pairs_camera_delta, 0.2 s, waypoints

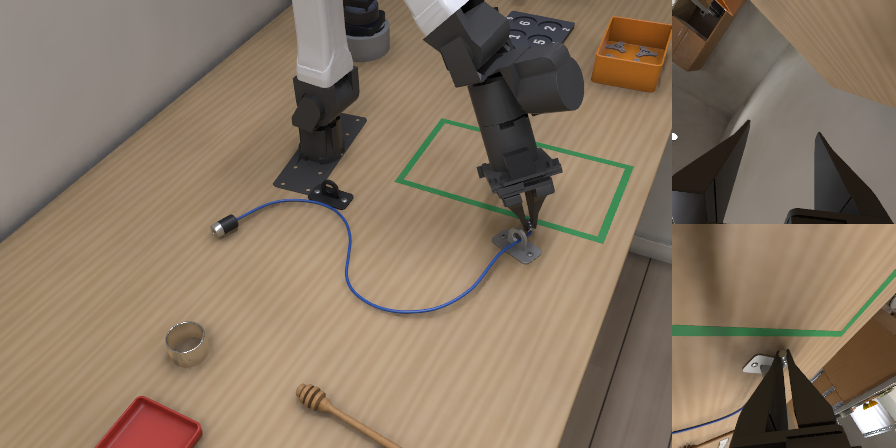R 245 -4 896, 33 91 26, 94 -29 -17, 8. L 482 -513 1266, 91 36 -21, 30 -23 92, 75. Camera 644, -6 -73 -68

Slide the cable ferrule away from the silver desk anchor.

R: position x=+14 y=+4 z=-1 rotation rx=+3.2 ry=-1.4 rz=+0.7 grip=-8
